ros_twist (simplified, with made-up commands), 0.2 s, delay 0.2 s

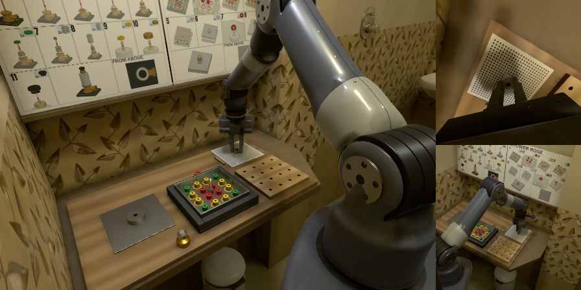R 484 -353 32, -1 0 -100, -95 -32 1, 21. Base. Camera 109 390 492, 46 -75 -47, -87 -50 -5

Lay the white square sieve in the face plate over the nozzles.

twist: {linear: {x: -0.018, y: 0.080, z: 0.159}, angular: {x: 0.00, y: 0.00, z: 0.00}}
gripper: {position: 0.013}
cmd_vel: {linear: {x: 0.000, y: 0.000}, angular: {z: 0.00}}
